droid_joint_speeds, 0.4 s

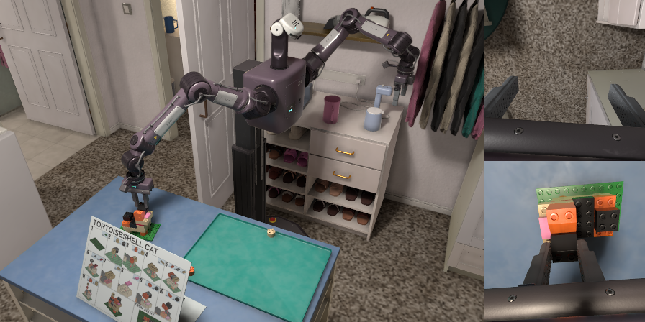R joints 28 129 -136 80 13 44 -41, -177 -678 976, 0 0 -100, -92 -39 0, 30. L joints -30 148 32 89 -78 47 125, 492 324 1197, 0 0 -100, 0 100 0, 110. Torso joints 767. Base. Camera 882 -1459 2036, -48 67 -57, 82 57 -3

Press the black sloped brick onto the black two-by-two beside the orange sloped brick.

[0.04, -0.03, -0.03, -0.02, 0.00, -0.01, 0.00, 1.00, 0.01, 0.00, 0.01, 0.01, 0.00, 0.00, 0.01, 0.00, -0.001, 0.000, 0.000, 0.000]
